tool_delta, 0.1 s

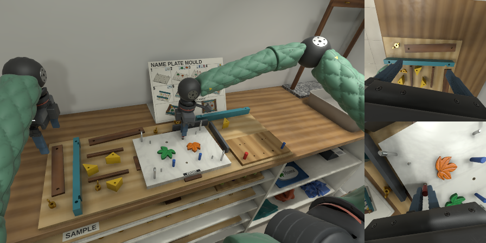R 59 575 684, -1 100 0, 21 0 -98, 14. L -373 463 482, 0 100 0, -20 0 98, 110. Camera 647, 6 60 80, 100 -9 0

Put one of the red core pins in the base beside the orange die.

R500500505500500500486 L500500500
